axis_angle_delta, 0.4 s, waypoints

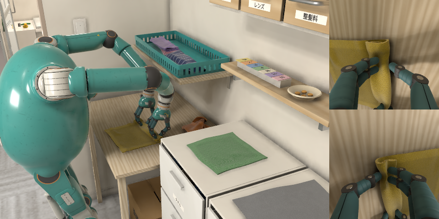R 454 -44 23, -21 3 -98, -98 1 21, 12, tips 0 -14 142, 12 16 145, -12 14 144. L 438 110 22, -22 -3 -98, 98 0 -22, 21, tips 0 19 144, 12 -19 146, -12 -19 146. Base. Camera -68 -1414 868, 34 83 -43, 92 -39 -3

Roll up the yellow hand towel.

right position: -0.4 0.0 0.1; rotation: -0.01 1.00 -0.04 1.3; gripper: 0.0; thumb: 0.0 1.0 -0.3; index: 0.0 -1.0 -0.2; middle: 0.0 -0.9 -0.2
left position: -0.4 0.0 0.0; rotation: -0.08 1.00 0.01 1.5; gripper: 0.0; thumb: 0.0 -1.4 -0.5; index: 0.0 1.1 -0.3; middle: 0.0 1.3 -0.3
base: 0.0 0.0 0.0
